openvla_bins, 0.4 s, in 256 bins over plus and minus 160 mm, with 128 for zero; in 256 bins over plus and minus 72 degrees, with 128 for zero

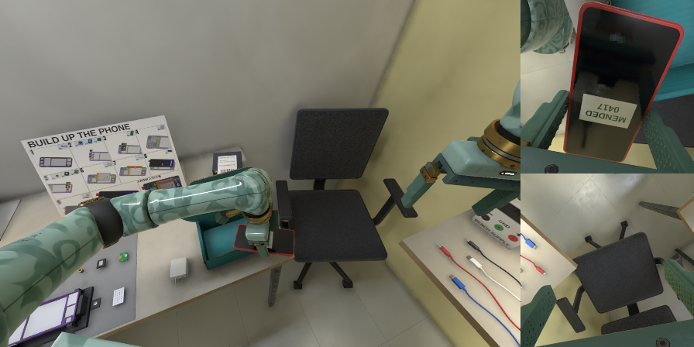R 325 53 361, 0 67 74, -99 -10 10, 110. L 17 176 562, 17 70 70, 13 -72 68, 75. Base. Camera 649, 0 -70 -72

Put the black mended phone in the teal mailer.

128 128 128 128 128 128 255 128 128 128 128 128 128 159 129 126 136
